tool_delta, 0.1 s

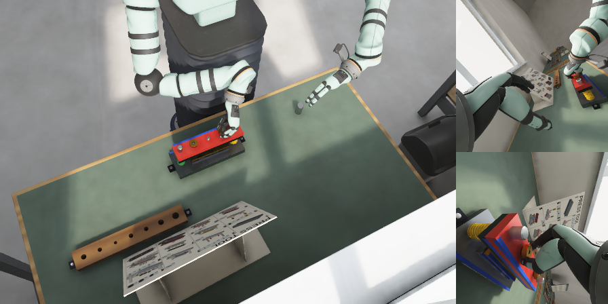R 23 1105 625, -55 82 -17, 30 0 -95, 7, tips 12 25 103, 13 52 104, 5 37 52. L 311 974 679, -47 85 -23, 55 49 68, 69, tips 13 2 105, 20 -80 105, 5 -81 105. Base. Camera 1229, 4 89 45, 100 -4 0

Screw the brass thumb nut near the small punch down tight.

R505501497500500500493t505533484i507468481m500500500 L498501500500500500499t500501500i500499500m500500500 B500500500
